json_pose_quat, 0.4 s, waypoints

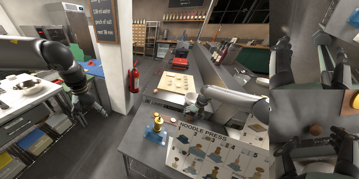R 673 -444 76, 13 -6 -99, 39 92 0, 92, tips 0 -55 145, 23 53 147, 0 54 147, -23 54 147. L 415 251 345, 0 0 -100, 0 -100 0, 126, tips 0 76 145, 23 -74 147, 0 -74 147, -23 -74 147. Base. Camera 143 7 715, 80 7 -59, 8 -100 0
{"right": {"position": [0.673, -0.444, 0.076], "rotation": [0.072, 0.200, 0.977, -0.017], "gripper": 0.092, "thumb": [0.000, -0.055, 0.145], "index": [0.023, 0.053, 0.147], "middle": [0.000, 0.054, 0.147], "ring": [-0.023, 0.054, 0.147]}, "left": {"position": [0.415, 0.251, 0.345], "rotation": [0.000, -1.000, 0.000, 0.001], "gripper": 0.126, "thumb": [0.000, 0.076, 0.145], "index": [0.023, -0.074, 0.147], "middle": [0.000, -0.074, 0.147], "ring": [-0.023, -0.074, 0.147]}, "base": [0.000, 0.000, 0.000]}

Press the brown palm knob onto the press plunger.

{"right": {"position": [0.673, -0.441, 0.076], "rotation": [0.073, 0.201, 0.977, -0.017], "gripper": 0.093, "thumb": [0.000, -0.056, 0.145], "index": [0.023, 0.054, 0.147], "middle": [0.000, 0.055, 0.147], "ring": [-0.023, 0.053, 0.147]}, "left": {"position": [0.415, 0.252, 0.344]}}
